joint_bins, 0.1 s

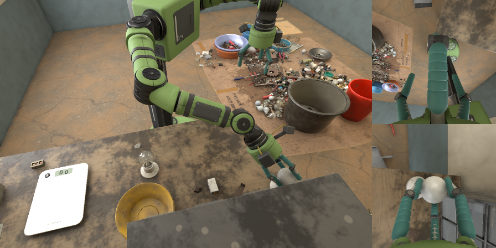R joints 85 50 -102 71 -123 32 -45, 717 -362 78, 77 -3 -64, 64 -1 77, 51. L joints 103 3 -85 74 101 -99 72, 472 -49 210, 0 0 -100, 0 -100 0, 102. Torso joints 709. Camera 643 -770 669, -39 55 -74, 84 54 -4

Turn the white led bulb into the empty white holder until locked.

127 120 130 125 117 148 151 105 128 128 128 128 128 128 128 255 128
